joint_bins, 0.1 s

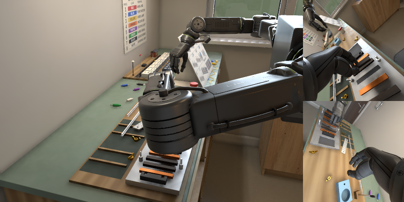R joints 73 84 -73 109 109 -59 -35, 455 -328 173, 0 0 -100, 57 82 0, 16, tips 12 25 104, 20 53 105, 5 54 105, -8 33 56, -18 33 49. L joints 78 34 -94 111 87 -48 -18, 412 -16 84, 1 0 -100, 2 100 0, 8, tips 13 -30 104, 20 -49 105, 5 -50 105, -9 -36 47, -18 -35 43. Torso joints 748. Base. Camera 248 750 514, 27 -87 -41, -96 -30 0

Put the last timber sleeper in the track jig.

128 128 128 128 128 128 128 48 128 128 128 128 128 128 128 128 128 128 128 128 128 128 128 125 128 127 126 126 130 126 0 128 128 128 128 128 128 128 128 128 128 128 128 128 128 128 128 128 128 128
